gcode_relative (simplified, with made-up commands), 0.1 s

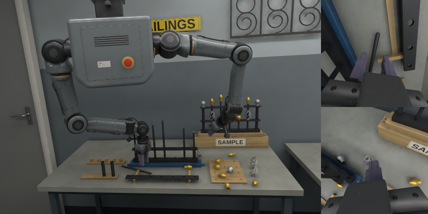R 282 -516 938, 66 29 -69, 41 -91 0, 0. L 214 -93 830, 2 2 -100, -79 62 0, 36. Base. Camera -1088 -66 1468, 97 -11 -24, -12 -99 -6

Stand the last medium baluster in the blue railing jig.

T1 G91 G1 X0.0 Y0.0 Z0.0 A0.0 B0.0 C0.0 S0.1
T2 G91 G1 X0.4 Y1.1 Z-1.3
